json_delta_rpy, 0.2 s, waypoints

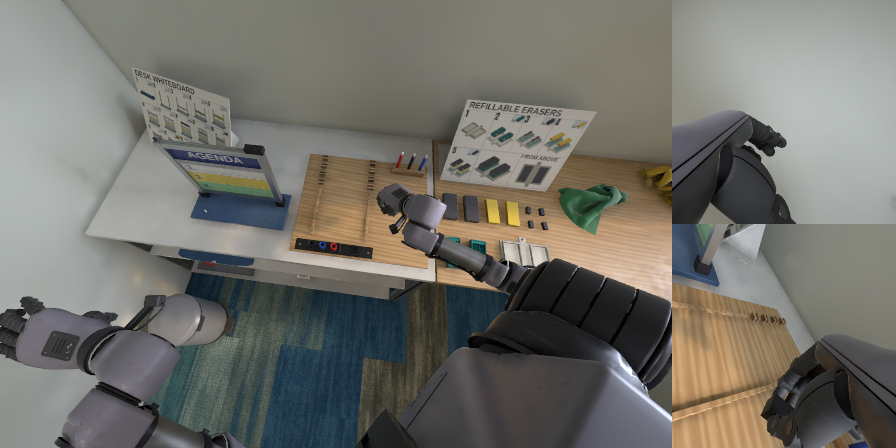R 355 -425 136, 4 -12 -99, 97 -24 6, 14, tips 15 33 124, 22 62 125, 5 61 125, -12 42 56, -28 40 51. L 560 273 397, 65 28 -71, -56 -45 -69, 96, tips 15 12 123, 26 -105 124, 5 -106 125, -16 -106 122, -40 -102 103. Base. Camera 202 -41 869, 29 -28 -92, -70 -71 0

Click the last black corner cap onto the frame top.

{"right": {"position": {"x": -0.1, "y": 0.0, "z": -0.2}, "rotation": {"roll": 0.0, "pitch": 0.0, "yaw": 0.1}, "grip": 0.00, "thumb": {"thumb_x": 5.0, "thumb_y": 35.5, "thumb_z": -17.9}, "index": {"index_x": -2.0, "index_y": -19.9, "index_z": -8.0}, "middle": {"middle_x": 0.0, "middle_y": -18.9, "middle_z": -9.3}, "ring": {"ring_x": 0.1, "ring_y": 0.1, "ring_z": -0.1}, "little": {"little_x": 0.3, "little_y": -0.3, "little_z": 0.6}}, "left": {"position": {"x": 0.0, "y": 0.0, "z": 0.1}}, "base": {"forward": 2.4, "left": 3.5, "turn_left": 0.1}}
